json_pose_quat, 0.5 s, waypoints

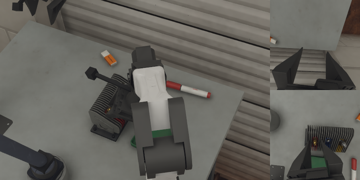R 215 -60 82, -3 43 -90, 95 31 11, 34. L 397 297 109, -1 1 -100, 7 100 1, 75. Camera -306 -514 1052, 50 35 -79, 50 -86 -7
{"right": {"position": [0.215, -0.060, 0.082], "rotation": [0.142, -0.563, -0.796, -0.171], "gripper": 0.034}, "left": {"position": [0.397, 0.297, 0.109], "rotation": [0.006, -0.036, -0.999, -0.003], "gripper": 0.075}}

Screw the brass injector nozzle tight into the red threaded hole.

{"right": {"position": [0.219, -0.093, 0.157], "rotation": [0.142, -0.557, -0.799, -0.177], "gripper": 0.058}}
